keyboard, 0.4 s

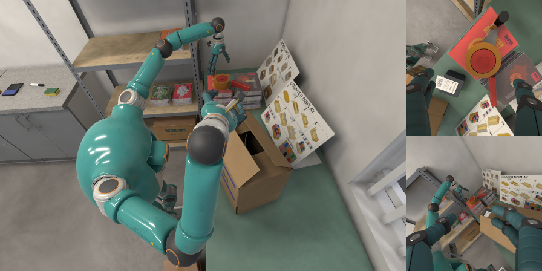R 31 391 432, 21 38 90, 76 52 -40, 58, tips 0 -38 145, 12 37 147, -12 37 147. L 38 697 1086, 2 100 0, 73 -1 68, 126, tips 0 75 146, 12 -74 147, -12 -74 147. Base. Camera 1015, -7 78 63, 100 9 0

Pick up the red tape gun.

R> a12 r9 i2 q5 l16 L> d4 f19 w22 q7
